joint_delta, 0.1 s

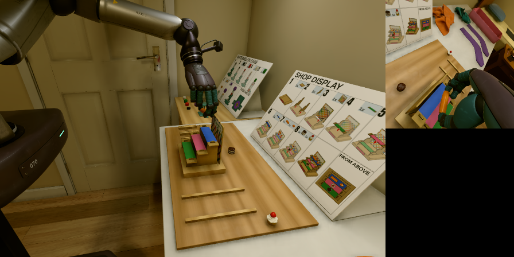R joints -73 62 -71 86 26 67 84, 527 178 179, -1 6 -100, 23 -97 -6, 37, tips 15 22 125, 24 77 125, 6 71 125, -10 41 63, -21 39 57. Torso joints 669. Base. Camera 388 -365 392, 17 88 -45, 98 -19 0

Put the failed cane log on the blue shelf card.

R529532504467525575593485t500503499i500497500m500500500r500500500l500500500 B500500500
